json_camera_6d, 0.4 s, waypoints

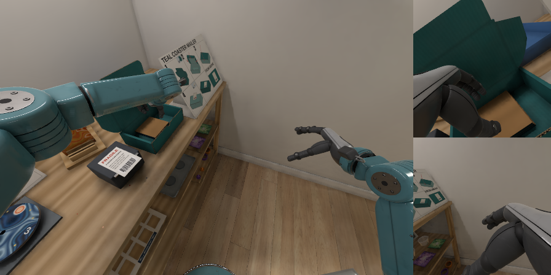R 282 19 473, -57 14 81, 49 -73 47, 96, tips 15 -12 123, 21 106 124, 4 106 125. L -215 -101 605, -8 49 87, 92 38 -13, 54, tips 15 -13 124, 21 -81 125, 4 -81 125. Base. Camera 484, 0 -68 -73
{"right": {"position": [0.282, 0.019, 0.473], "rotation": [-0.658, -0.668, -0.346, 0.492, -0.730, 0.474], "gripper": 0.096, "thumb": [0.015, -0.012, 0.123], "index": [0.021, 0.106, 0.124], "middle": [0.004, 0.106, 0.125]}, "left": {"position": [-0.215, -0.101, 0.605], "rotation": [0.394, -0.785, 0.479, 0.916, 0.379, -0.132], "gripper": 0.054, "thumb": [0.015, -0.013, 0.124], "index": [0.021, -0.081, 0.125], "middle": [0.004, -0.081, 0.125]}, "base": [0.000, 0.000, 0.000]}

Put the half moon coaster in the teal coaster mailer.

{"right": {"position": [0.282, 0.018, 0.473], "rotation": [-0.659, -0.666, -0.350, 0.491, -0.733, 0.470], "gripper": 0.096, "thumb": [0.015, -0.012, 0.123], "index": [0.021, 0.106, 0.124], "middle": [0.004, 0.106, 0.125]}, "left": {"position": [-0.237, -0.106, 0.514], "rotation": [0.395, -0.785, 0.477, 0.914, 0.385, -0.124], "gripper": 0.024, "thumb": [0.016, -0.028, 0.124], "index": [0.021, -0.064, 0.126], "middle": [0.004, -0.065, 0.125]}, "base": [0.000, 0.000, 0.000]}
